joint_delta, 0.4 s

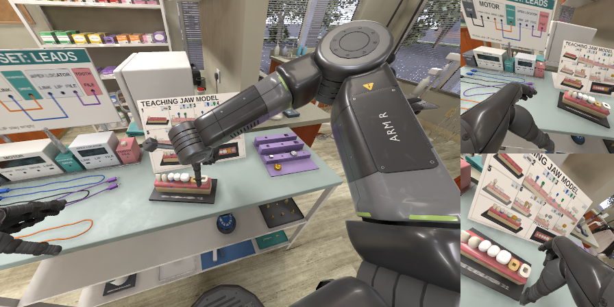R joints 124 19 -120 115 76 -78 120, 453 -71 125, 1 0 -100, 91 -41 1, 69, tips 16 -12 123, 15 100 125, 6 44 74, -10 40 66, -21 39 59. L joints 87 104 -84 141 80 -35 74, 356 268 172, 18 -68 -71, -97 -26 0, 96, tips 15 12 123, 21 -106 124, 4 -106 125, -13 -107 122, -28 -104 102. Torso joints 293. Base. Head -21 39. Camera 91 -27 512, 70 -27 -66, -35 -94 2

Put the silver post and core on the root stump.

R517701472590392603461475t500520494i500485492m500500500r500500500l500500500 L500499500501498500502500 B500500500
